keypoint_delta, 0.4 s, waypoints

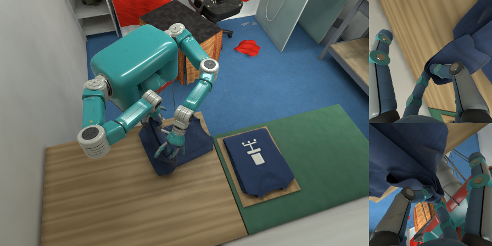R -171 933 595, -14 96 26, -42 -29 86, 0, tips 0 -4 121, 75 0 122, 0 7 125, -76 0 122. L -67 922 362, -31 77 -56, -50 37 78, 0, tips 0 8 120, 75 0 122, 0 -5 124, -75 0 122. Base. Camera 1132, 0 86 50, 100 0 0

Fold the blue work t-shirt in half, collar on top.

R520527517507503487507505487t500527476i500500500m500458451r500500500 L524522503505513520504515519t500474479i500500500m500541451r500500500 B500500500
